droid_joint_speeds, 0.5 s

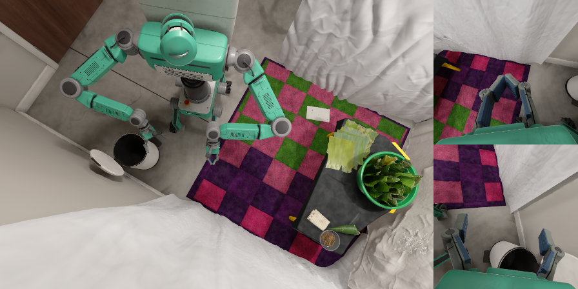R joints 79 47 73 126 31 48 47, 465 -129 266, 51 43 -75, 77 -61 18, 116. L joints 65 45 101 128 29 92 85, 508 218 332, 66 9 -74, 14 -99 0, 0. Torso joints 79. Base. Camera 611 281 1610, -16 -4 -99, -19 98 -1

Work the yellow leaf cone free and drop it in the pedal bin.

[0.01, -0.06, 0.00, -0.05, 0.04, 0.01, -0.01, 0.00, -0.02, 0.04, 0.01, -0.04, 0.01, -0.09, -0.03, 0.99, 0.000, -0.027, 0.321, 0.479]
